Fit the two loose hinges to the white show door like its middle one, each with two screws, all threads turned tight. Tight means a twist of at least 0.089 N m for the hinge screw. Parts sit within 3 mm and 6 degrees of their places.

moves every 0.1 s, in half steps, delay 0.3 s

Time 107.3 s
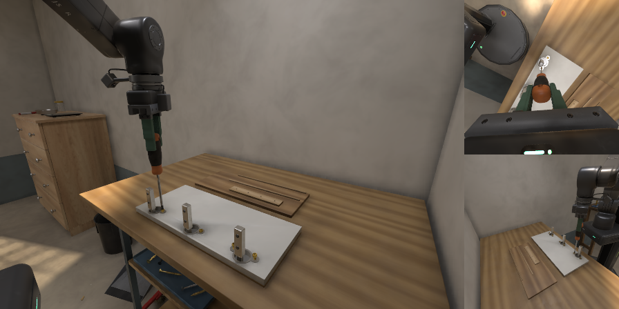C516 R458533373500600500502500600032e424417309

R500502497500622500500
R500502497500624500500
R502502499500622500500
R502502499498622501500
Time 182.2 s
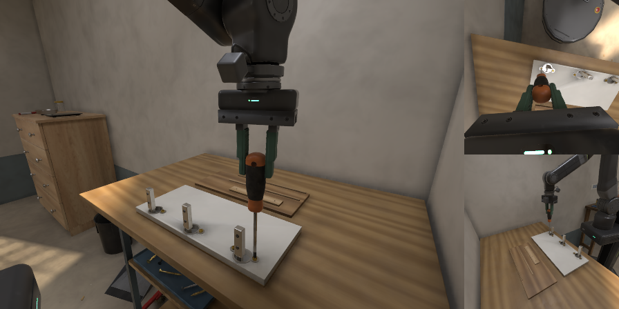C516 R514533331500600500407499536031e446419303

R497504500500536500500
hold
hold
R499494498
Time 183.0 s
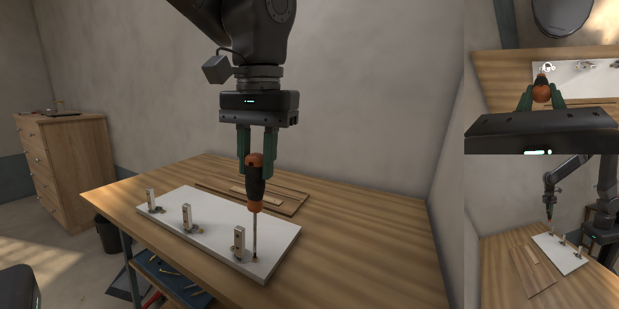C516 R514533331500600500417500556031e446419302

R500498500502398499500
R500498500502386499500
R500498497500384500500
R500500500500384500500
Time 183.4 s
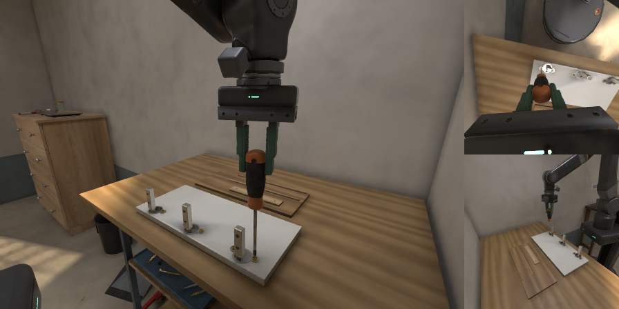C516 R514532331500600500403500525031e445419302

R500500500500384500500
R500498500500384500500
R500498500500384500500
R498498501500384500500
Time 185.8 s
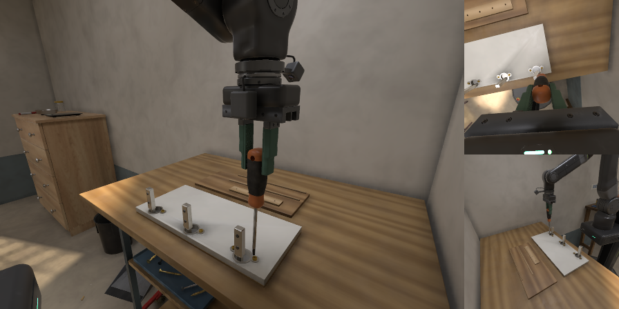C516 R515531332500600500577500436031e445419302

R497490500500386500500
R497492500500402500500
R499494498500424500500
R499496498502452499500
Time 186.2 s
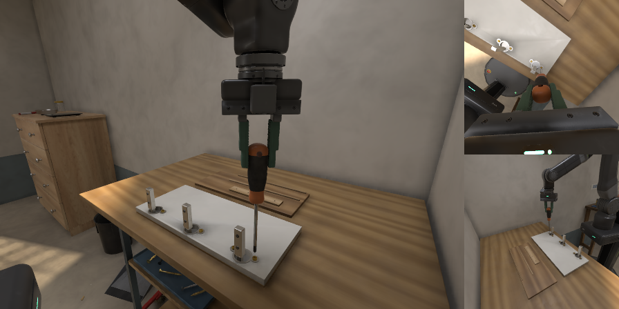C516 R515530332500600500599500512031e444419302

R499496498502474499500
R499498498500490500500
hold
R497500500500500500500
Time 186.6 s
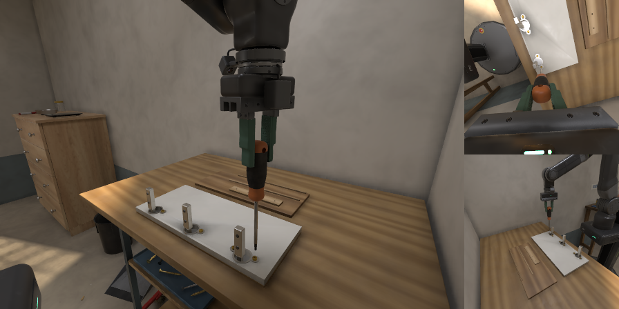C516 R515528332500600500577500564031e444418301

R497498500
R497500500
R497506500
R494514500
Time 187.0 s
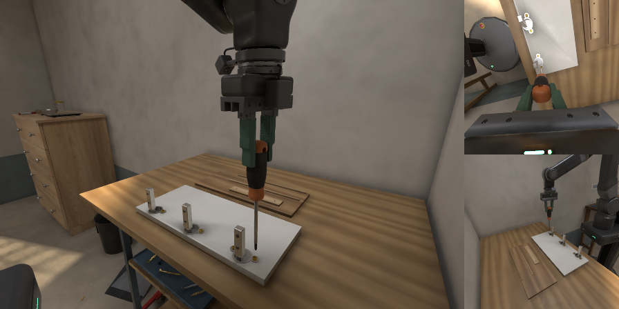C516 R515528332500600500573500568031e444418301

R496516501
R497516500
R499514498
R499512498
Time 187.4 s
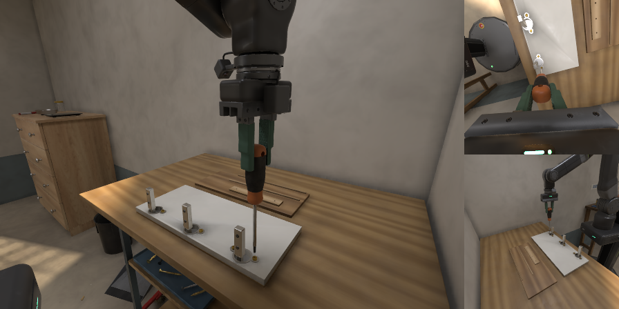C516 R514531332500600500574500568031e444419302

hold
hold
R499502498498524501500
R500502500498554501500
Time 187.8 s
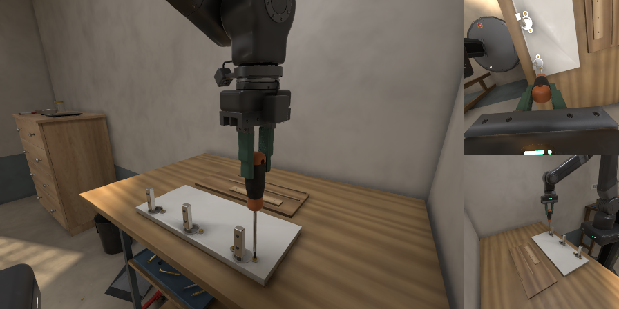C516 R514533332500600500574499568031e446419303

R500502500498584501500
R500502500500608500500
R499504498500620500500
R499502498500622500500
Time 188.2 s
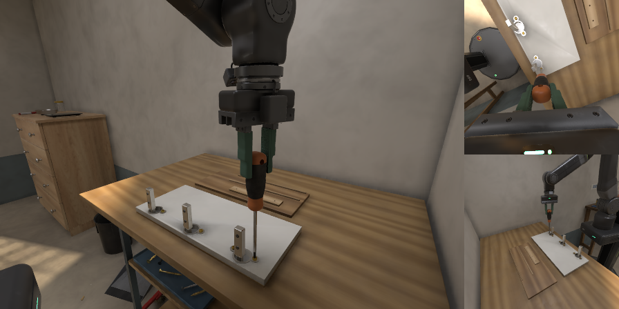C516 R514533332500600500589500546031e446419303

R499502498501622502500
R499502498501614502500
R499504498501572502500
hold
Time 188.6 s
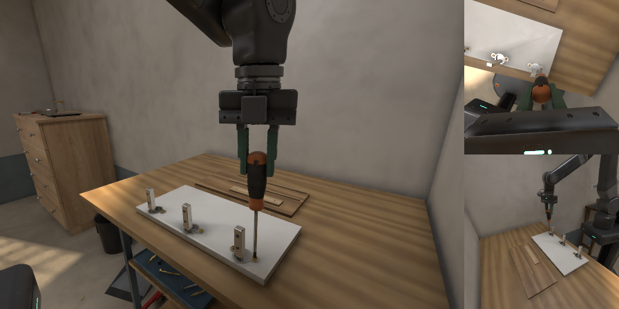C516 R515533332501600500592499462031e446419303

hold
hold
R498502501500526500500
R497502500500548500500
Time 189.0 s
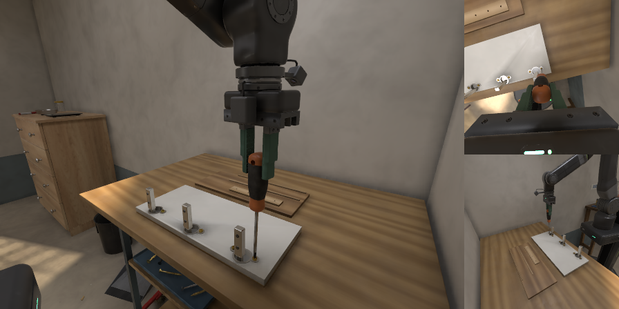C516 R515533332500600500568500427031e446419303

R497502500501536502500
hold
hold
R498500501501500502500
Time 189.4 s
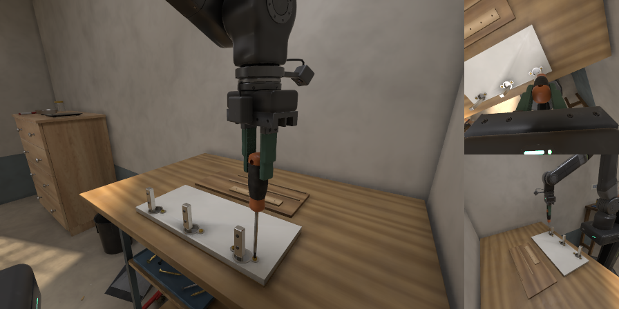C516 R515533332501600499552499415031e446420303

R498498501501498502500
R497492500
R501482504501492502500
R516466528498462504500
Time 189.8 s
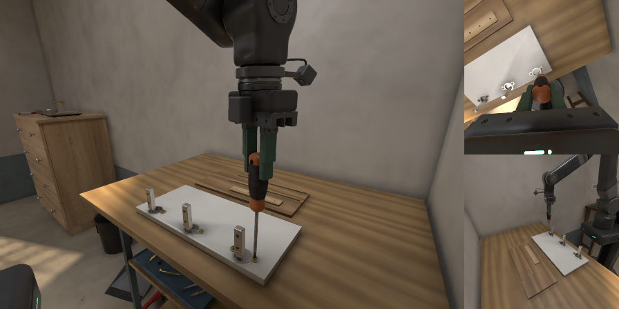C516 R515533332500600499551499414031e446420303

R537458555494428508500
R544470584488404510500
R542486604485394507500
R533496614484390503500
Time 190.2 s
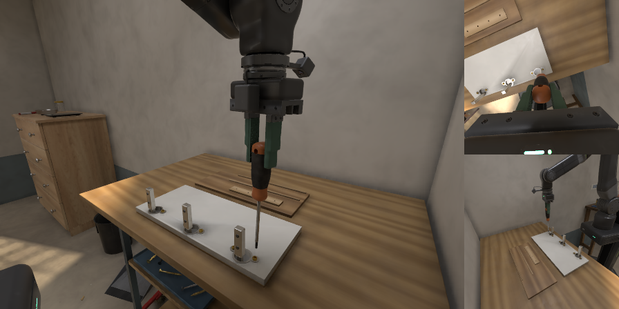C516 R516530334499600499561500421031e447420304

R523500612484388500500
R512502606485388497500
R506504598485390495500
R499506588484396490500
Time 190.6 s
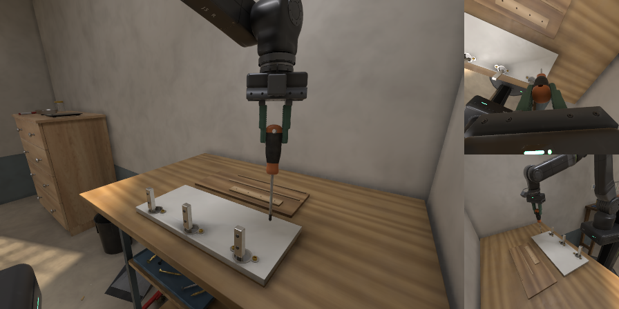C516 R526526358499599485600500496031e456427319

R494510585483406486500
R486520594475442474500
R478532609467480459500
R479546619464498452500
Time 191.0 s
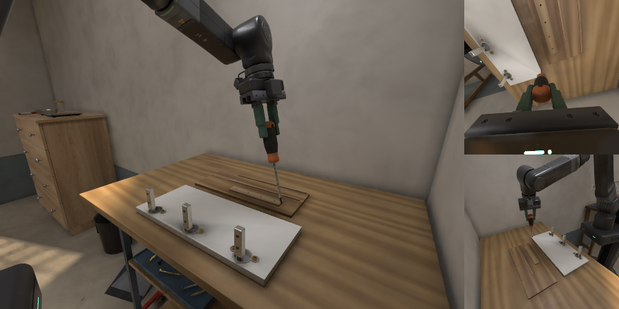C516 R527527379520596479573500569031e455434333

R483554615465500451500
R488564603465500451500
R489570589468500454500
R497566561477500467500
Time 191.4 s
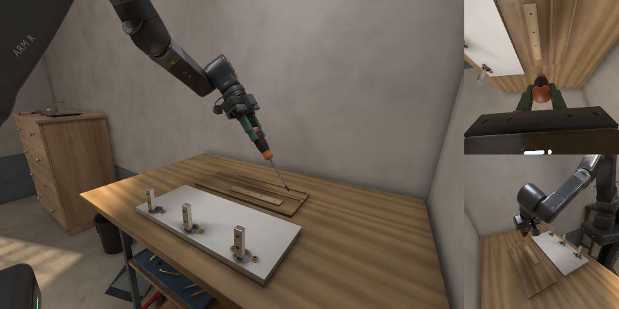C516 R523535404550578462560501580031e450447353

R503556531488500484500
R506548510498500494500
R501546502
R493544504
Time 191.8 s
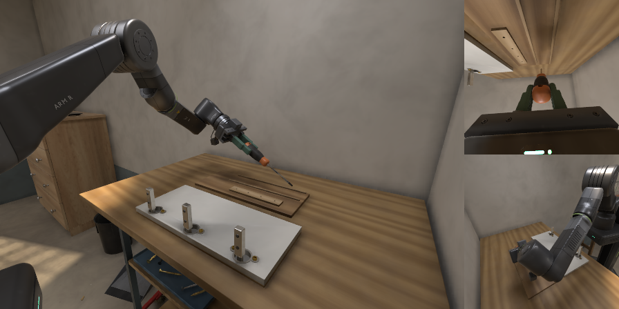C516 R522550421568551448560500580031e448477376

R487542506
R484548509
R485550507501500502500
R490548506
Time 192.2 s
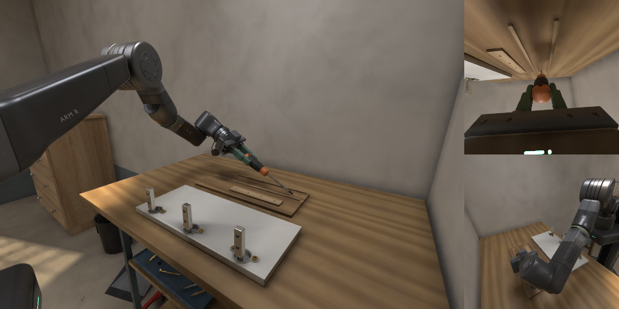C516 R521560423570549448560500580032e448486380

R493542504
R496532501
R497522500
R499512498
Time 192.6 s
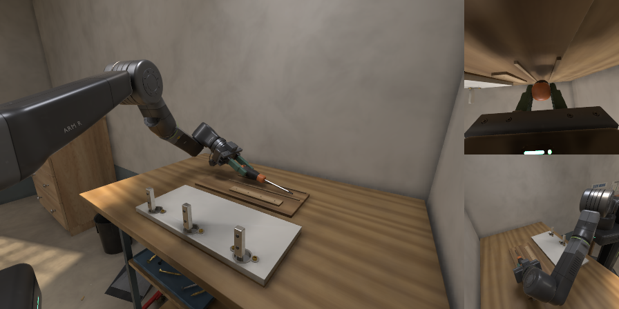C516 R519569425570549447560500580032e447495383

hold
hold
R500500497503500503513
hold
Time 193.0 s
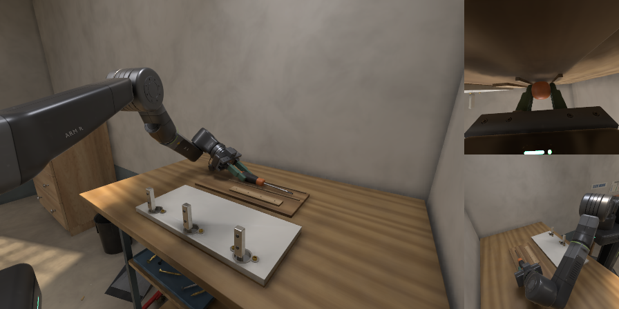C516 R518574425570549447560500580031e446499384

hold
hold
R499490498
R497456500
R493418504
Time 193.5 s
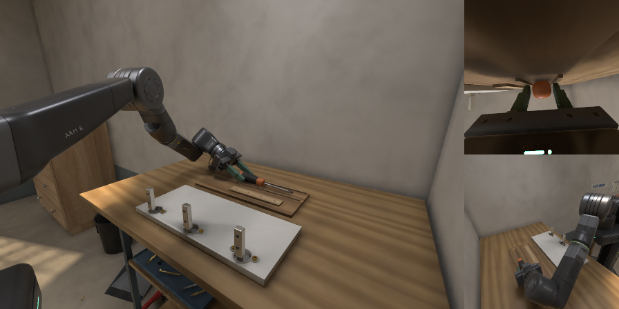C516 R518575425569549448560500580044e446499384

R481390511
R469382519
R467400520
R472428516
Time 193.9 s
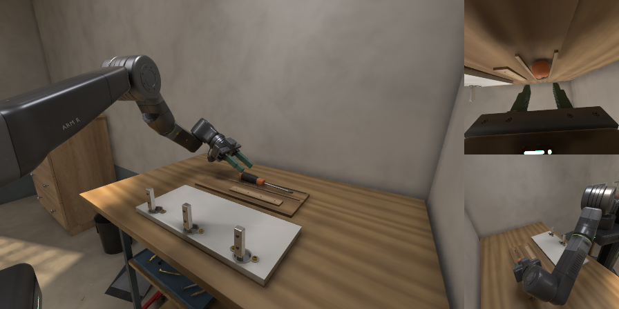C516 R517566426569550448560500580044e446492382

R482456510
R493474504
R497488500
hold
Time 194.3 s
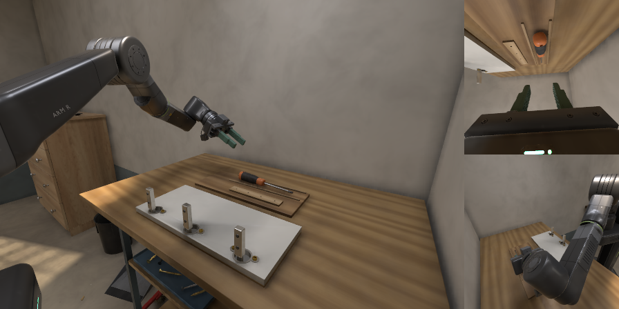C516 R510544431569550448560500580044e441483381

hold
hold
hold
hold
R500498494
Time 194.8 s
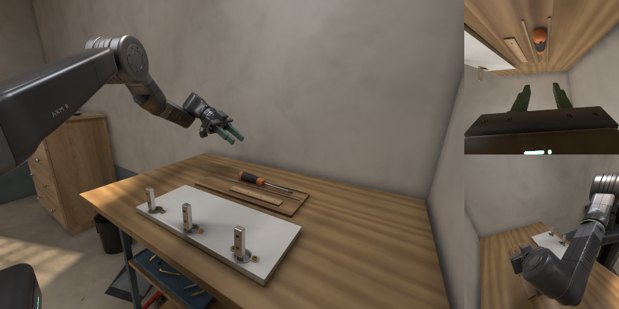C516 R510542431569550448560500580044e440483381

hold
R502496496
hold
hold
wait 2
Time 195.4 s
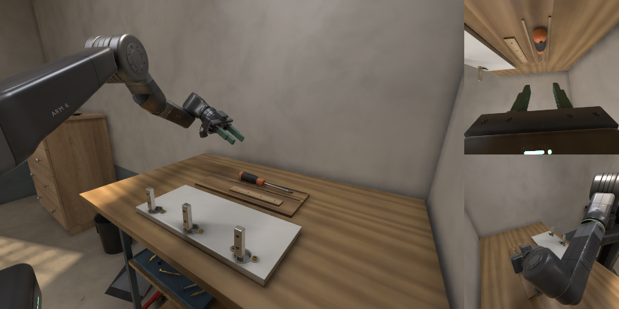C516 R510542431569550448560500580044e440482380

hold
hold
hold
hold
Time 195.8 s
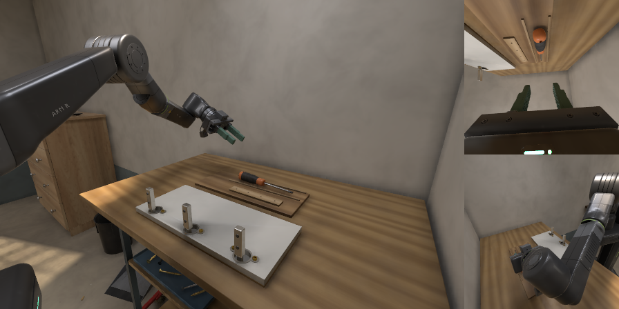C516 R510542431569550448560500580044e440482380

hold
hold
hold
hold
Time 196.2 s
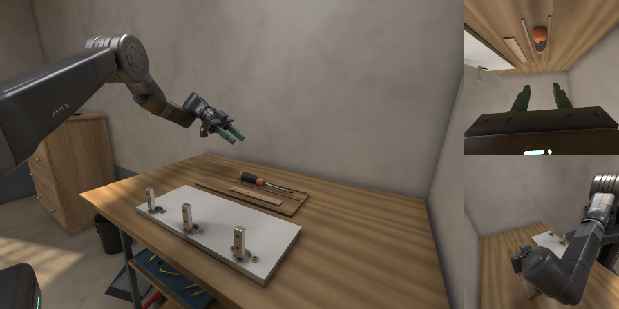C516 R510542431569550448560500580044e440482380

done
